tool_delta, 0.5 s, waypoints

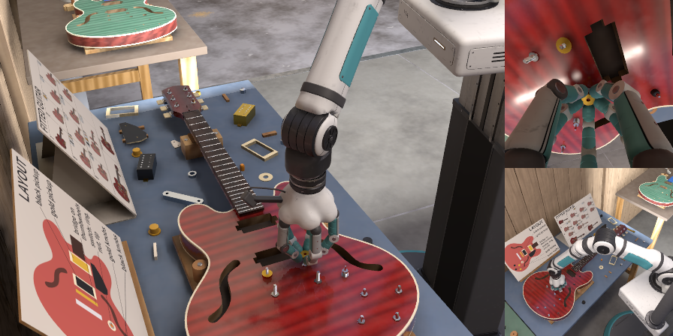R 73 706 765, 0 100 0, 84 0 54, 15, tips 0 -16 146, 14 -5 146, 9 12 146, -9 12 146, -15 -5 146. Base. Camera 802, -2 56 83, 100 3 0

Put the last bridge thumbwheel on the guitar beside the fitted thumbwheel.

R501500512500500500485t500503498i495502497m498496498r503495497l504501498
